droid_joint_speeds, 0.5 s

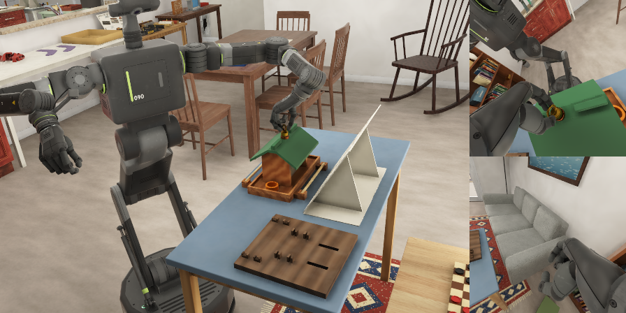R joints 26 90 -17 126 67 -58 73, 428 -348 340, 22 35 -91, 92 -38 8, 11, tips 18 29 107, 18 65 108, 7 44 74, -10 40 66, -21 39 60. L joints 82 76 -89 91 120 -102 -119, 318 412 219, -1 0 -100, 72 70 0, 15, tips 15 -32 124, 24 -62 125, 6 -62 125, -10 -40 66, -21 -40 60. Torso joints 363. Base. Camera 1542 -494 860, -78 44 -44, 52 85 -8

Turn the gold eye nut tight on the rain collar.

[0.00, 0.00, 0.00, 0.00, 0.00, 0.00, 0.00, 0.88, 0.000, 0.000, 0.000, 0.000, 0.000, 0.000, 0.000, 0.000, 0.000, 0.000, 0.000, 0.000, 0.000, 0.000, 0.000, -0.08, 0.59, 0.14, 0.39, 0.18, 0.97, 1.44, 0.84, 0.002, 0.003, 0.000, 0.001, -0.005, 0.002, 0.000, 0.000, 0.000, 0.000, 0.000, 0.000, 0.000, 0.000, 0.000, 0.000, 0.000, 0.000, 0.000]
